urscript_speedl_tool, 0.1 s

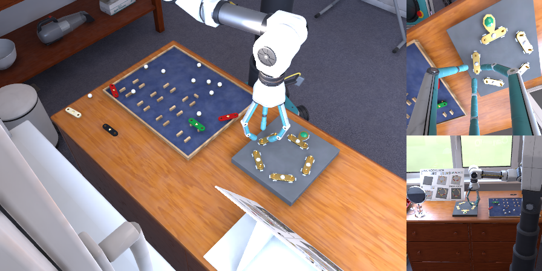R 143 788 642, 0 100 0, -14 0 -99, 36, tips 0 -24 200, 21 12 200, -21 12 200. Base. Camera 837, -2 78 63, 100 3 0

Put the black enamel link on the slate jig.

speedl(in_tool([-0.196, 0.006, -0.037, -0.01, 0.00, 0.23]), a=5)
rq_move(203)
set_thumb([0.000, 0.000, 0.000])
set_index([0.000, 0.000, 0.000])
set_middle([0.000, 0.000, 0.000])
set_base([0.000, 0.000, 0.00])
